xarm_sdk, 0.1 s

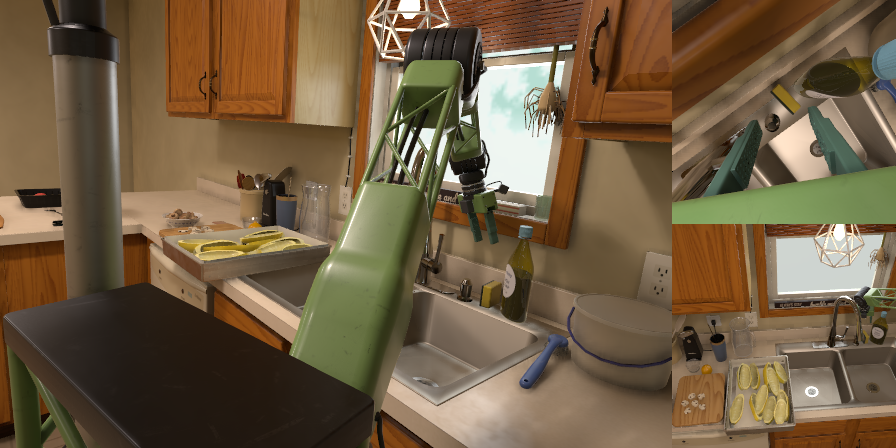R 967 165 1100, 16 -30 -94, -54 -82 17, 61. Base. Camera -246 -264 1374, 76 61 -21, 63 -77 6
arm.set_servo_cartesian([966.6, 165.3, 1099.7, 169.9, -16.9, -30.4])
arm.set_gripper_position(498)
base.move(0.0, 0.0, 0.0)

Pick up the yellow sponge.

arm.set_servo_cartesian([971.0, 163.2, 1074.6, 165.5, -15.0, -17.7])
base.move(0.1, 0.3, 0.0)
